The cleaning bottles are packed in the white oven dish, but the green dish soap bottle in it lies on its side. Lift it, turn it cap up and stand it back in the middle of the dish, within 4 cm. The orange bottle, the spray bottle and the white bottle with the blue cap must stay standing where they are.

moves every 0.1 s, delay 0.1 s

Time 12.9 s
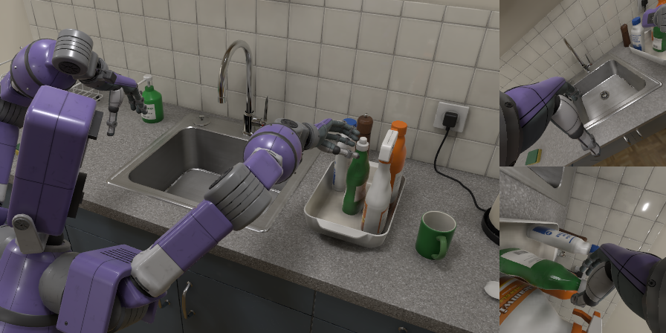C534 R566658506593536494506501600050t515514625i521579626m504580625r488580622e496628416 L430631493500600500457500410096t515512623i521394624m504394625r487393622e360623495

R470483499e498494490
R469480496e495491489
R469479492
R472479491
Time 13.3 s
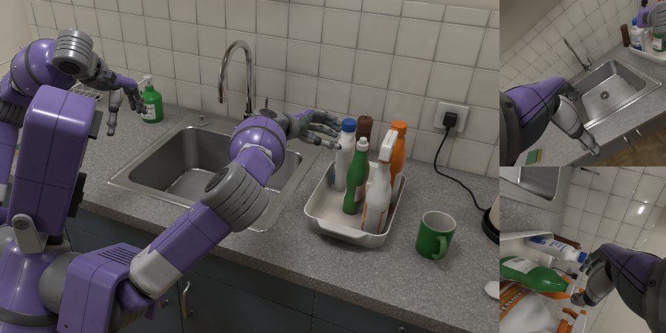C534 R553650505593536494506501600050t515514625i521579626m504580625r488580622e495625412 L430631493500600500457500410096t515512623i521394624m504394625r487393622e360623495

R476481490e487485489
R484487492e489489492
hold
R499500500
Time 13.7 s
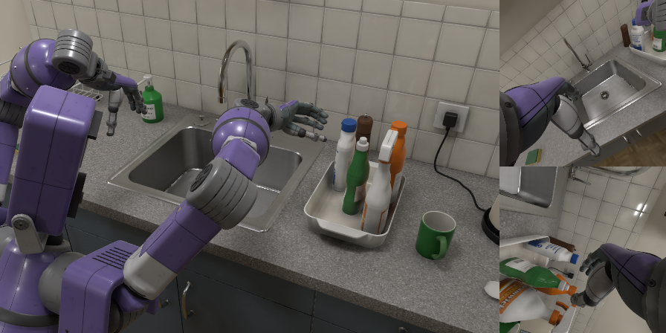C534 R544643502593536494506501600050t515514625i521579626m504580625r488580622e490619407 L430631493500600500457500410096t515512623i521394624m504394625r487393622e360623495

hold
R500500500
hold
hold
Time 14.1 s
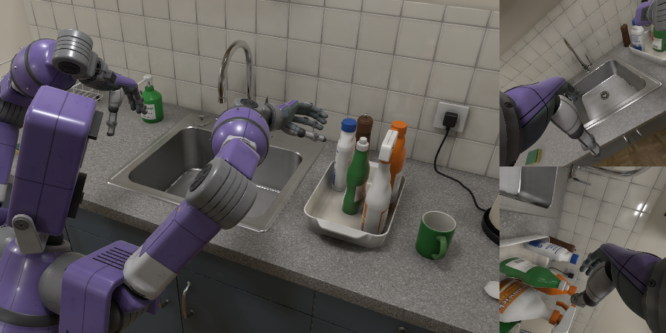C534 R544643502593536494506501600050t515514625i521579626m504580625r488580622e490619407 L430631493500600500457500410096t515512623i521394624m504394625r487393622e360623495

hold
hold
hold
hold
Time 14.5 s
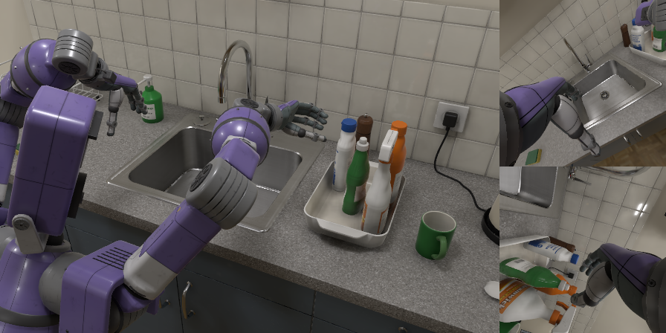C534 R544643502593536494506501600050t515514625i521579626m504580625r488580622e490619407 L430631493500600500457500410096t515512623i521394624m504394625r487393622e360623495

done
